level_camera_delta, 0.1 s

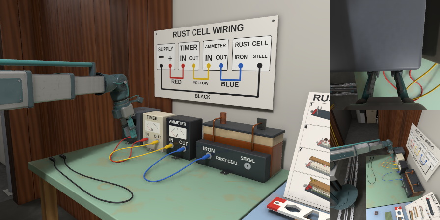R -149 286 1115, 20 96 21, 72 0 -69, 24. Camera 1141, 0 16 99, 100 0 0

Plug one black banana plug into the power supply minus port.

R475479480501489501500
